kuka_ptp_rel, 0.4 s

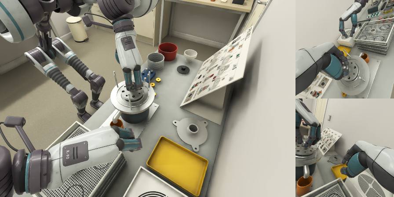R joints -39 115 70 83 153 -41 -52, 857 -356 180, 15 46 -88, 69 58 43, 15, tips 21 40 153, 30 76 154, 6 75 154. L joints 131 21 -85 101 69 -71 49, 745 -161 188, 1 0 -100, -82 58 0, 14, tips 22 -40 153, 34 -73 154, 8 -76 154. Torso joints 286. Base. Camera 978 -442 540, -31 55 -77, 86 50 1

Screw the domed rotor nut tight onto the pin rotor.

L: PTP_REL {A1 -3.78, A2 0.57, A3 4.50, A4 -5.77, A5 15.49, A6 5.00, A7 -34.90}
L: GRIP(0.4)
